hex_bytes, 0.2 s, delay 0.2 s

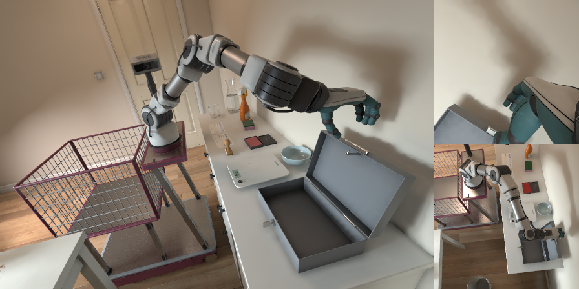R 290 232 444, 42 91 8, 89 -42 16, 50, tips 15 14 124, 21 79 125, 4 79 125, -12 80 122. Camera 1304, -8 46 89, 99 17 0

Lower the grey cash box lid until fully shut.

80677D9508008008007A1800800800800800800800800800800800800
